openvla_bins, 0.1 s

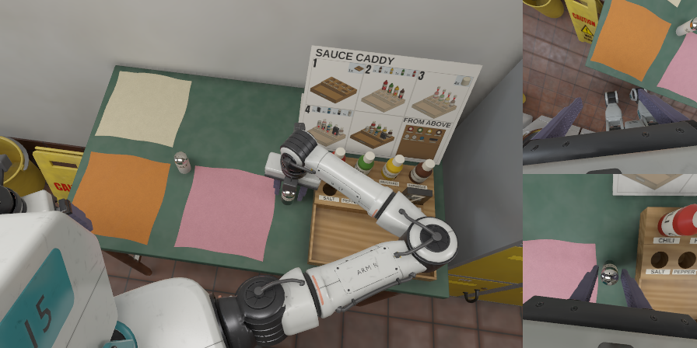R 74 49 1027, -1 40 92, 96 26 -10, 51. L -438 132 815, -1 39 92, 93 -33 15, 128. Base. Camera 1838, 1 -40 -92

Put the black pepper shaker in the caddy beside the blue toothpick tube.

128 128 128 128 128 128 96 128 128 128 128 128 128 255 128 128 128
